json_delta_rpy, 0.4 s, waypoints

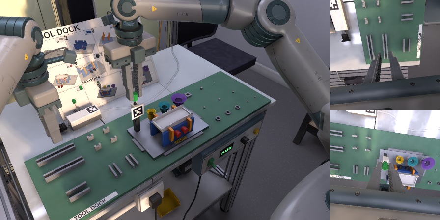R 591 106 1033, 0 0 -100, 2 -100 0, 19. L 584 345 1015, 0 0 -100, -100 -8 0, 22. Base. Camera 60 400 1485, 60 -46 -65, -60 -80 2

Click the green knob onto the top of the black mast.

{"right": {"position": {"x": 0.2, "y": -1.1, "z": -1.6}, "rotation": {"roll": 0.2, "pitch": -0.2, "yaw": 0.0}, "grip": 0.00}, "left": {"position": {"x": 0.0, "y": 0.2, "z": 0.0}}, "base": {"forward": -0.1, "left": 0.1, "turn_left": 0.0}}
